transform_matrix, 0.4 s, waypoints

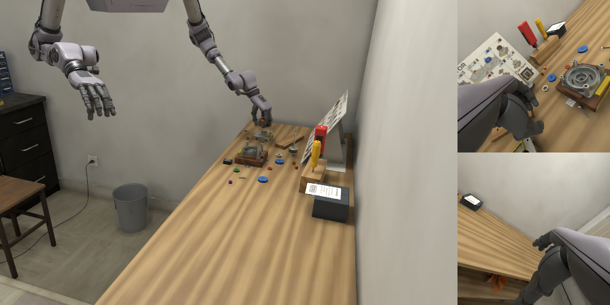R 322 -291 341, 35 -7 -93, 93 13 34, 96, tips 15 -12 123, 26 105 124, 5 106 125, -16 106 122, -40 102 103. L 262 497 121, -1 -1 -100, -99 -17 1, 28, tips 15 -26 124, 22 -69 125, 5 -69 125, -11 -40 66, -27 -37 59. Base. Camera 1273 -666 658, -66 63 -41, 68 73 3
right matrix: -0.097 0.933 0.347 0.322 0.989 0.131 -0.075 -0.291 -0.115 0.336 -0.935 0.341; gripper: 0.096; thumb: 0.015 -0.012 0.123; index: 0.026 0.105 0.124; middle: 0.005 0.106 0.125; ring: -0.016 0.106 0.122; little: -0.040 0.102 0.103
left matrix: 0.172 -0.985 -0.005 0.262 -0.985 -0.172 -0.014 0.497 0.013 0.007 -1.000 0.121; gripper: 0.028; thumb: 0.015 -0.026 0.124; index: 0.022 -0.069 0.125; middle: 0.005 -0.069 0.125; ring: -0.011 -0.040 0.066; little: -0.027 -0.037 0.059
base: 0.000 0.000 0.000

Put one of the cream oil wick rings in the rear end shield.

right matrix: -0.096 0.933 0.348 0.323 0.989 0.130 -0.076 -0.291 -0.116 0.336 -0.935 0.341
left matrix: 0.609 -0.793 -0.004 0.228 -0.793 -0.609 0.000 0.556 -0.002 0.003 -1.000 0.130; gripper: 0.033; thumb: 0.015 -0.023 0.125; index: 0.022 -0.071 0.126; middle: 0.005 -0.070 0.126
